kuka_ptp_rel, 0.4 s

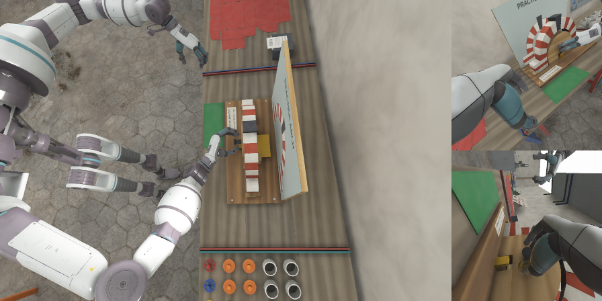R joints 84 34 -121 99 -63 -34 89, 690 56 110, 83 26 -49, -7 92 38, 46, tips 21 25 153, 30 91 155, 6 91 154. L joints -11 67 16 117 78 -58 3, 502 449 214, -6 -19 -98, -95 30 0, 74, tips 22 -10 153, 30 -105 155, 5 -105 154. Torso joints 563. Base. Camera 745 -274 1024, -10 30 -95, 99 -2 -11

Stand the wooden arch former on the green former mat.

R: PTP_REL {A1 -0.03, A2 0.06, A3 0.02, A4 -0.03, A5 -0.17, A6 0.03, A7 0.18}
R: GRIP(38.0)
R: SET_thumb({thumb_x 0.2, thumb_y 5.4, thumb_z 0.0})
R: SET_index({index_x 0.0, index_y -5.2, index_z 0.0})
R: SET_middle({middle_x 0.0, middle_y -4.9, middle_z -0.1})
L: PTP_REL {A1 2.97, A2 0.56, A3 -3.97, A4 2.13, A5 -4.14, A6 1.15, A7 5.18}
L: GRIP(74.3)
